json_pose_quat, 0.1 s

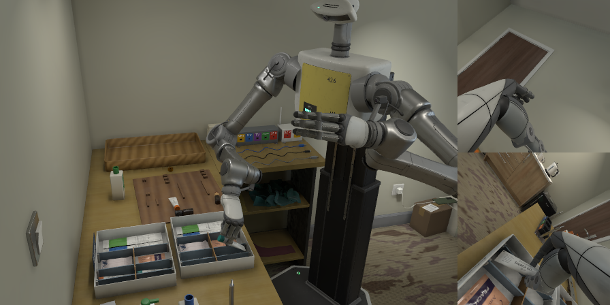R 566 19 87, 30 -11 -95, 38 92 1, 9, tips 15 32 134, 17 66 135, 7 48 70, -11 45 62. L 592 327 610, 54 -84 -2, -79 -50 -35, 104, tips 9 10 133, 25 -112 135, 7 -113 135, -11 -113 131. Base. Camera 1276 918 930, -57 -71 -41, -79 62 1
{"right": {"position": [0.566, 0.019, 0.087], "rotation": [0.161, 0.193, 0.968, -0.027], "gripper": 0.009, "thumb": [0.015, 0.032, 0.134], "index": [0.017, 0.066, 0.135], "middle": [0.007, 0.048, 0.070], "ring": [-0.011, 0.045, 0.062]}, "left": {"position": [0.592, 0.327, 0.610], "rotation": [0.222, 0.553, -0.449, 0.665], "gripper": 0.104, "thumb": [0.009, 0.010, 0.133], "index": [0.025, -0.112, 0.135], "middle": [0.007, -0.113, 0.135], "ring": [-0.011, -0.113, 0.131]}, "base": [0.000, 0.000, 0.000]}

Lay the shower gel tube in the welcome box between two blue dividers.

{"right": {"position": [0.566, 0.018, 0.067], "rotation": [0.157, 0.192, 0.968, -0.029], "gripper": 0.000, "thumb": [0.016, 0.040, 0.132], "index": [0.017, 0.059, 0.133], "middle": [0.007, 0.048, 0.069]}, "left": {"position": [0.592, 0.327, 0.609]}}
